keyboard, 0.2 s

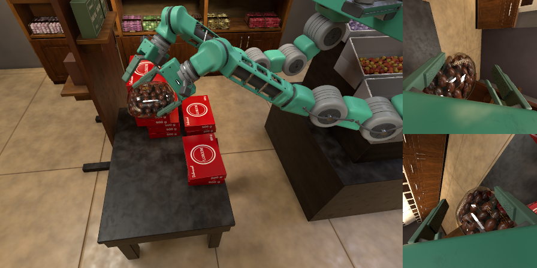R -216 461 670, -58 70 -42, 34 67 66, 104. L -149 442 546, -82 55 -16, -57 -79 21, 104. Base. Camera 940, 2 74 67, 100 -3 0

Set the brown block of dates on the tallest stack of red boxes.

B 0 -1 -0.1
